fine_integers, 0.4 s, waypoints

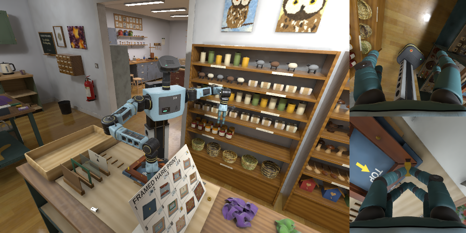R 496 -339 84, 1 0 -100, 94 -34 0, 1, tips 19 -8 130, 19 9 131, -19 5 130, -19 -5 129. L 319 369 215, 0 0 -100, 67 -74 0, 112, tips 19 66 131, 19 -66 131, -19 -66 131, -19 66 131. Base. Camera 1117 -620 787, -75 50 -42, 54 84 4
49629,-33854,8389,25721,18006,93,60,1858,-794,13030,1857,885,13107,-1857,495,12966,-1857,-456,12945,31857,36901,21536,29305,11282,-38,11170,1857,6611,13104,1857,-6613,13102,-1857,-6612,13102,-1857,6614,13101,0,0,0

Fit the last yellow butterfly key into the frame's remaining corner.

49674,-33739,6730,25493,17846,48,0,1855,1665,11563,1857,-2787,10414,-1857,-2719,10527,-1857,2644,10522,31870,36838,21553,29303,11282,-37,11170,1857,6612,13103,1857,-6613,13102,-1857,-6612,13102,-1857,6616,13100,23,24,1
